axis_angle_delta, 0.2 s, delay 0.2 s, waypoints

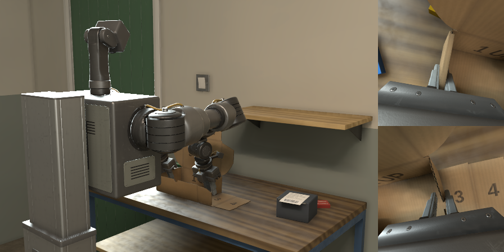R 610 24 27, 38 3 -93, 0 -100 -3, 20. L 608 257 28, 47 0 -88, 0 -100 0, 9. Base. Camera -758 -1097 598, 73 66 -17, 67 -74 -1

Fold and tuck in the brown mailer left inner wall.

right position: 1.1 1.9 2.1; rotation: 0.87 -0.49 0.00 8.3; gripper: 4.6
left position: 0.2 0.0 -1.1; rotation: 0.12 -0.98 -0.18 1.3; gripper: 0.8
base: 0.0 0.0 0.0
